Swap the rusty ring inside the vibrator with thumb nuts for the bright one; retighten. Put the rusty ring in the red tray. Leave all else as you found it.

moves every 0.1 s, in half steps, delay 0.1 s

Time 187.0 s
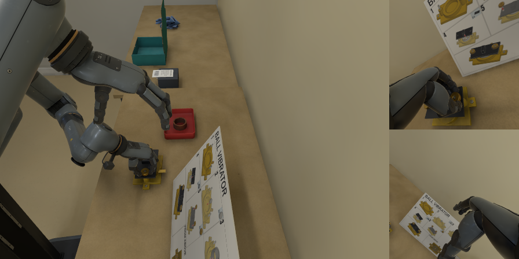C543 R471577343500600501599500513096t517487622i529606623m506607625r482607621e426568263 L455680393500600500403500476020t517471623i525436624m506434624r487460564e371649451

L498500500500596500500t501488497m500507498r500500497
L498500500500608500500t501486496i499507498m500507498r500500497e511426601
L498500498500612498500t501484495m500508497
L498500496498610498500r500500497
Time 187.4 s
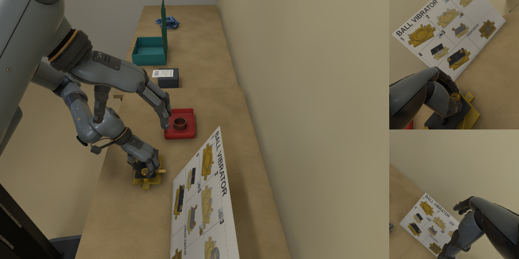C543 R470577344500600500599500513096t517487622i529606623m506607625r482607621e426568263 L455680394500600501411499545019t517471623i525437624m506434624r487460561e373634472

L500502496498604500500i499507498
L500502496498602500500r500499497
L500504496500602502500
L500504496500602502500e577454486
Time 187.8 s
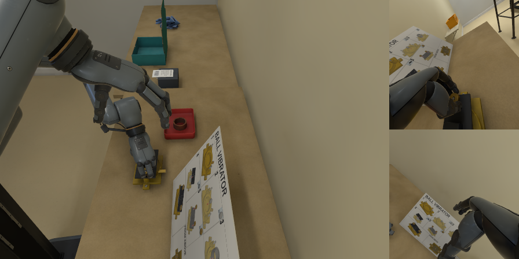C543 R470577344500600500599500513096t517487622i529606623m506607625r482607621e426568263 L455680394500600501467499594018t517472623i525439624m506435624r487459558e389615480

L502502496498606502500i500504499r500499499
L502502496496610502500
L501500494498612500500
L501500492498610500500
